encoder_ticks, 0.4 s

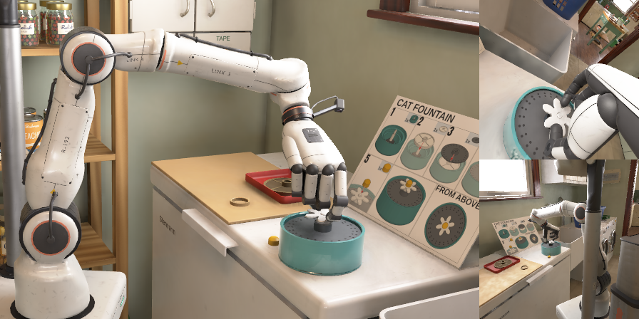R joints -16 6 96 -69 91 69, 606 2 89, 5 -5 -100, 34 -94 6, 24, tips 23 38 155, 23 101 158, 9 64 89, -14 61 79, -31 60 72. Torso joints 306. Base. Camera 441 -1340 596, 0 96 -28, 100 2 4
1868,2121,3144,1265,3087,2836,24,23,38,155,23,101,158,9,64,89,-14,61,79,-31,60,72,306,0,0,2048

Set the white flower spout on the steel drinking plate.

1867,2123,3146,1266,3085,2840,22,22,34,159,23,101,161,9,61,99,-15,60,85,-30,58,77,306,0,0,2048
